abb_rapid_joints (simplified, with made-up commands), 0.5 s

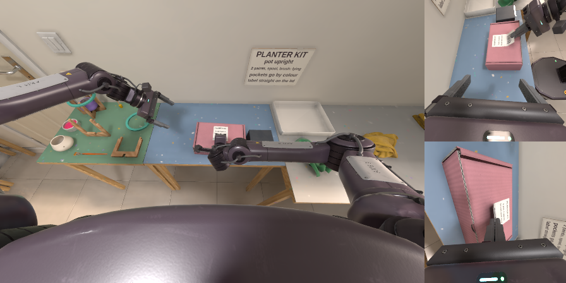R joints 58 31 -97 109 -24 -81 33, 491 -37 101, 77 -6 -64, 64 -4 77, 0. L joints 98 57 -113 87 -42 35 33, 563 198 206, 11 -66 -75, -97 8 -21, 110. Torso joints 769. Base. Head 0 58. Camera 125 2 685, 52 0 -85, 0 -100 0
T_ROB_R: MoveAbsJ [57.6,30.9,-97.2,109.5,-24.5,-80.6,32.7], v10, fine, tool0;
T_ROB_R: g_MoveTo 0.0;
T_ROB_L: MoveAbsJ [97.6,56.6,-112.8,87.5,-42.1,34.5,33.0], v10, fine, tool0;
T_ROB_L: g_MoveTo 109.7;
Set_torso [769.1];
Set_base [0.0,0.0,0.0];
Set_head [0.1,58.1];

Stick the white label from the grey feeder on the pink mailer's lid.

T_ROB_R: MoveAbsJ [57.8,30.8,-97.8,109.3,-24.2,-80.5,32.8], v10, fine, tool0;
T_ROB_R: g_MoveTo 0.5;
